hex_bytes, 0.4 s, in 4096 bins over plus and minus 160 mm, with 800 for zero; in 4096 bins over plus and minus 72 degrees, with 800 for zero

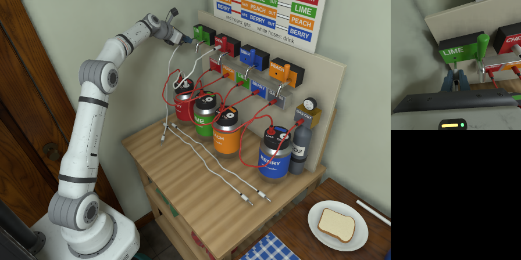R -84 557 1224, 61 57 55, 59 14 -80, 14. Base. Camera 966, -6 67 74, 100 9 0

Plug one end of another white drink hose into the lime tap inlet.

83A80183980881C804FEE800800800
